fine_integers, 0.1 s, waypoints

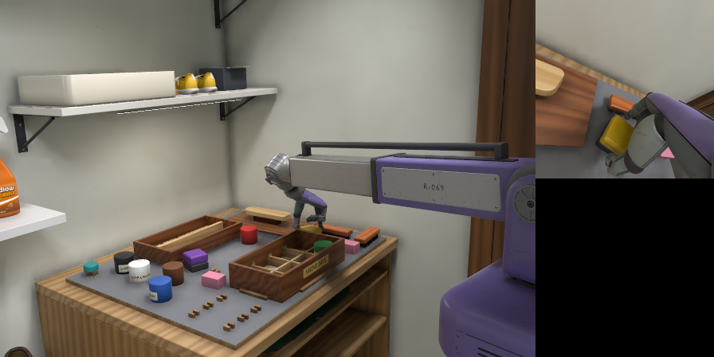R 796 -211 55, 0 0 -100, -21 -98 0, 40, tips 16 7 122, 15 88 122, 7 36 87, -9 31 78, -19 32 70. Base. Camera -205 810 535, 74 -63 -22, -66 -75 -3
79556,-21094,5501,-31216,3365,-68,3996,1555,689,12213,1535,8762,12247,661,3607,8663,-858,3115,7816,-1858,3205,7037,0,0,0

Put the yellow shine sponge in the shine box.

79522,-21103,5522,-31226,3551,-46,4002,1550,880,12211,1532,8625,12270,661,3601,8665,-876,3074,7743,-1813,3163,6993,-57,-68,4
